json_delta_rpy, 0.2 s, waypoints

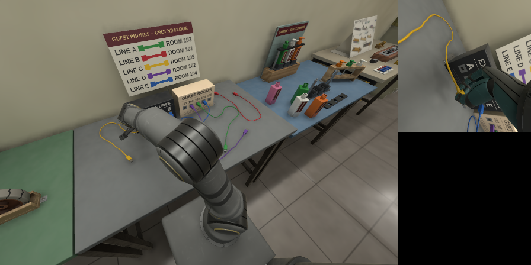R 526 99 80, 1 -30 -95, 100 4 0, 9, tips 13 29 104, 18 51 105, 3 50 105. Base. Camera 7 121 579, 57 -32 -75, -49 -87 0

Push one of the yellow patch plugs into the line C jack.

{"arm": {"position": {"x": -1.1, "y": -8.3, "z": 2.0}, "rotation": {"roll": 0.0, "pitch": 0.0, "yaw": 13.0}, "grip": 0.00, "thumb": {"thumb_x": 0.6, "thumb_y": 11.7, "thumb_z": -3.9}, "index": {"index_x": -0.5, "index_y": -7.0, "index_z": -2.0}, "middle": {"middle_x": 0.3, "middle_y": -4.3, "middle_z": -1.4}}, "base": {"forward": -0.1, "left": -0.1, "turn_left": 0.0}}
